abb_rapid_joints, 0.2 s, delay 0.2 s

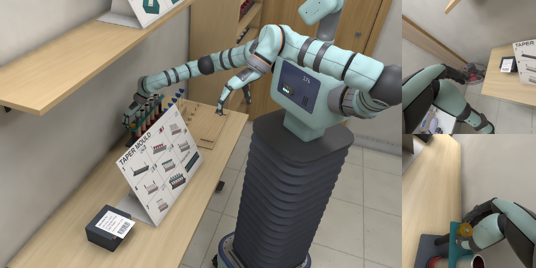R joints 27 56 -23 65 82 -55 4, 532 -479 125, 0 0 -100, 99 11 0, 23, tips 13 21 105, 20 56 105, 5 57 105. L joints 123 64 -86 109 122 -96 101, 439 113 551, 0 0 -100, -100 0 0, 81, tips 13 10 103, 18 -89 104, 3 -90 105. Torso joints 430. Base. Camera 949 743 1067, -43 -67 -61, -86 51 5
T_ROB_R: MoveAbsJ [27.2,55.5,-23.3,64.7,81.8,-54.6,3.9], vmax, fine, tool0;
T_ROB_R: g_MoveTo 22.7;
T_ROB_R: Set_thumb [12.9,21.3,104.5];
T_ROB_R: Set_index [19.7,56.1,104.9];
T_ROB_R: Set_middle [4.8,57.1,104.9];
T_ROB_L: MoveAbsJ [122.9,63.9,-85.6,108.7,121.9,-95.6,100.6], vmax, fine, tool0;
T_ROB_L: g_MoveTo 80.6;
T_ROB_L: Set_thumb [12.7,10.3,103.3];
T_ROB_L: Set_index [17.8,-89.0,104.3];
T_ROB_L: Set_middle [3.4,-89.5,105.2];
Set_torso [429.9];
Set_base [0.0,0.0,0.0];

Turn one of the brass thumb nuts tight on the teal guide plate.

T_ROB_R: MoveAbsJ [26.3,54.8,-23.0,68.1,70.8,-55.5,21.5], vmax, fine, tool0;
T_ROB_R: g_MoveTo 6.1;
T_ROB_R: Set_thumb [16.0,52.0,91.5];
T_ROB_R: Set_index [17.8,42.1,99.8];
T_ROB_R: Set_middle [4.9,42.6,98.4];
T_ROB_L: MoveAbsJ [122.8,63.9,-85.6,108.5,121.9,-95.5,100.5], vmax, fine, tool0;
Set_base [0.0,-0.1,0.0];
